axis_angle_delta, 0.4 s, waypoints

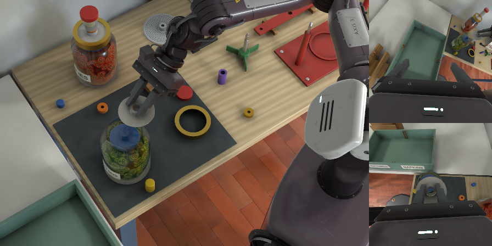R 528 -33 223, 15 69 -71, 98 -21 0, 27. L 261 418 353, 63 -27 -73, -13 -96 25, 110. Base. Camera 42 554 1433, 26 -44 -86, -82 -57 4

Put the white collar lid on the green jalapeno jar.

right position: -0.8 0.6 0.0; rotation: -0.58 0.60 -0.55 0.3; gripper: 2.4
left position: 0.1 0.0 0.0
base: 0.0 0.0 0.0
